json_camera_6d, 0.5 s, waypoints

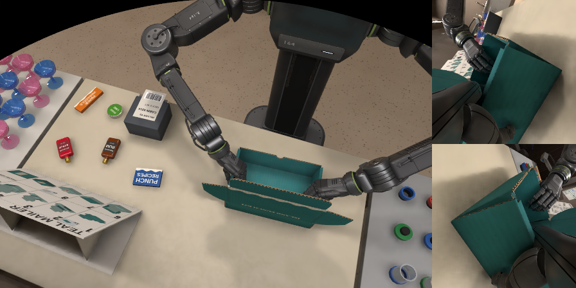R 53 117 991, -9 80 59, 96 23 -18, 4, tips 11 29 104, 18 44 106, 3 46 104, -11 47 102, -23 46 92. L 288 170 939, -23 76 61, 94 33 -6, 9, tips 13 -34 102, 18 -55 105, 3 -55 104, -10 -55 101, -23 -54 91. Base. Camera 942, -2 -49 -87
{"right": {"position": [0.053, 0.117, 0.991], "rotation": [0.278, -0.553, 0.785, 0.957, 0.233, -0.175], "gripper": 0.004, "thumb": [0.011, 0.029, 0.104], "index": [0.018, 0.044, 0.106], "middle": [0.003, 0.046, 0.104], "ring": [-0.011, 0.047, 0.102], "little": [-0.023, 0.046, 0.092]}, "left": {"position": [0.288, 0.170, 0.939], "rotation": [0.243, -0.563, 0.790, 0.943, 0.327, -0.057], "gripper": 0.009, "thumb": [0.013, -0.034, 0.102], "index": [0.018, -0.055, 0.105], "middle": [0.003, -0.055, 0.104], "ring": [-0.010, -0.055, 0.101], "little": [-0.023, -0.054, 0.091]}, "base": [0.000, 0.000, 0.000]}

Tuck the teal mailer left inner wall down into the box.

{"right": {"position": [0.051, 0.118, 0.993], "rotation": [0.283, -0.551, 0.785, 0.956, 0.229, -0.183], "gripper": 0.000, "thumb": [0.017, 0.059, 0.089], "index": [0.016, 0.027, 0.098], "middle": [0.004, 0.042, 0.102], "ring": [-0.010, 0.043, 0.101], "little": [-0.023, 0.042, 0.090]}, "left": {"position": [0.293, 0.171, 0.938], "rotation": [0.238, -0.569, 0.787, 0.918, 0.398, 0.010], "gripper": 0.000, "thumb": [0.015, -0.051, 0.095], "index": [0.017, -0.039, 0.100], "middle": [0.004, -0.046, 0.101], "ring": [-0.010, -0.050, 0.100], "little": [-0.022, -0.051, 0.091]}, "base": [0.000, 0.000, 0.000]}
